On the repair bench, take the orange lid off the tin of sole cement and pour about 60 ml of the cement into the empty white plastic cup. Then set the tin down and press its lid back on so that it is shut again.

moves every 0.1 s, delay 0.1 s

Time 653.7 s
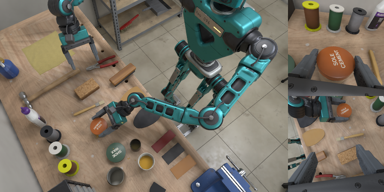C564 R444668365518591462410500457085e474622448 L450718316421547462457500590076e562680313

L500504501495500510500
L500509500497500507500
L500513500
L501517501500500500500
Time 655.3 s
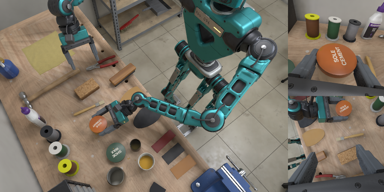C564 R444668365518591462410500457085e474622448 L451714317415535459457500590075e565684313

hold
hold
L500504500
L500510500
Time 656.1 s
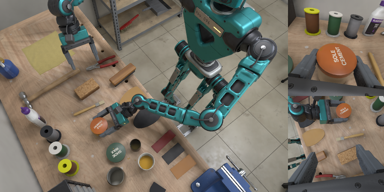C564 R444668365518591462410500457085e474622448 L450721316415534459457500590075e565687315

hold
L500502500
hold
hold
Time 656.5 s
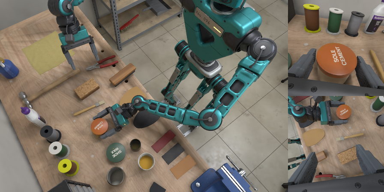C564 R444668365518591462410500457085e474622448 L450723317415534459457500590088e565688315

hold
L501499500
L502497501
L505493502
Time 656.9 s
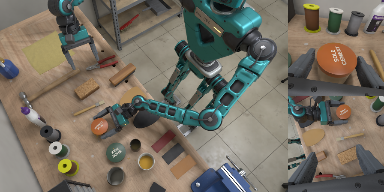C564 R444668365518591462410500457085e474622448 L451722317415535459457500590088e565688315

L510486505
L516481508
L522475511
L526472512e514489484
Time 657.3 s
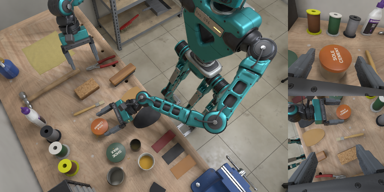C564 R444668365518591462410500457085e474622448 L456716319415535459457500590088e568687312

L525473512e513488486
L522477511
L516483508
L510489504
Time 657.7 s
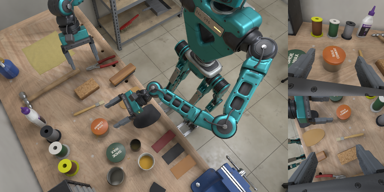C564 R444668365518591462410500457085e474622448 L467704325415535459457500590088e574682305

L504495502
hold
hold
L500500500
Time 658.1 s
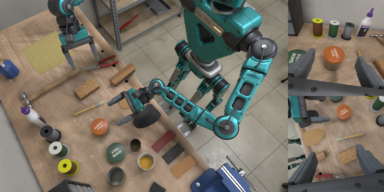C564 R444668365518591462410500457085e474622448 L469703325415535459457500590088e575681305

hold
hold
hold
hold
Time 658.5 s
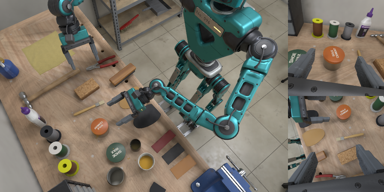C564 R444668365518591462410500457085e474622448 L469703325415535459457500590088e575681305

hold
hold
hold
hold
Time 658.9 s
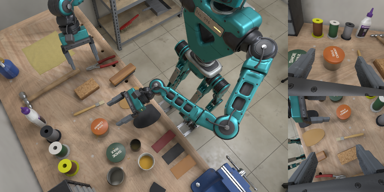C564 R444668365518591462410500457085e474622448 L469703325415535459457500590088e575681305

hold
hold
hold
hold
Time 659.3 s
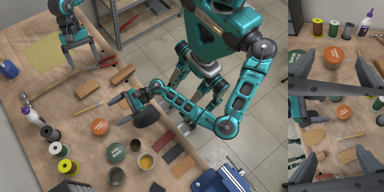C564 R444668365518591462410500457085e474622448 L469703325415535459457500590088e575681305

done
